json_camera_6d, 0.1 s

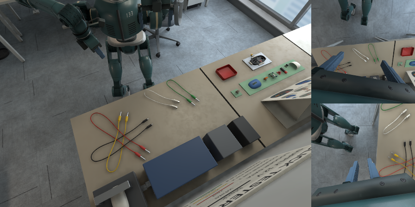R -263 -237 750, 19 35 92, 65 66 -38, 27. L 0 -347 687, 0 49 87, 99 -11 6, 110. Base. Camera 813, 0 -49 -87
{"right": {"position": [-0.263, -0.237, 0.750], "rotation": [0.740, -0.665, 0.104, 0.646, 0.659, -0.384], "gripper": 0.027}, "left": {"position": [0.000, -0.347, 0.687], "rotation": [-0.127, -0.862, 0.491, 0.992, -0.113, 0.059], "gripper": 0.110}, "base": [0.000, 0.000, 0.000]}

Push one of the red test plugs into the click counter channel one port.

{"right": {"position": [-0.259, -0.212, 0.761], "rotation": [0.866, -0.496, -0.060, 0.419, 0.786, -0.455], "gripper": 0.027}, "left": {"position": [0.000, -0.347, 0.687], "rotation": [-0.128, -0.862, 0.490, 0.992, -0.113, 0.059], "gripper": 0.110}, "base": [0.000, 0.000, 0.000]}
